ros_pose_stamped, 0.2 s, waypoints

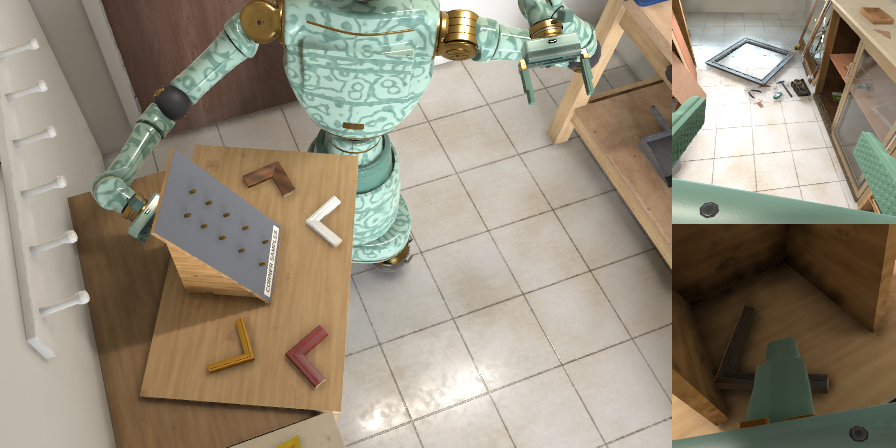R 572 -382 73, 34 85 -40, 93 -37 0, 0. L 341 432 438, 91 24 -33, 20 -97 -15, 110. Base. Camera 1323 28 1502, -50 -3 -86, -9 100 2
right_pose: {position: {x: 0.5719, y: -0.3823, z: 0.0734}, orientation: {x: -0.692, y: -0.469, z: -0.454, w: 0.308}}
right_gripper: {position: 0.0000}
left_pose: {position: {x: 0.3409, y: 0.4321, z: 0.4379}, orientation: {x: -0.814, y: -0.039, z: -0.567, w: 0.119}}
left_gripper: {position: 0.1100}
base: {forward: 0.0000, left: 0.0000, turn_left: 0.000}

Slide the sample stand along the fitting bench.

right_pose: {position: {x: 0.5704, y: -0.3774, z: 0.0721}, orientation: {x: -0.690, y: -0.481, z: -0.458, w: 0.290}}
right_gripper: {position: 0.0003}
left_pose: {position: {x: 0.3407, y: 0.4322, z: 0.4379}, orientation: {x: -0.814, y: -0.039, z: -0.567, w: 0.119}}
base: {forward: 0.0000, left: 0.0001, turn_left: 0.000}
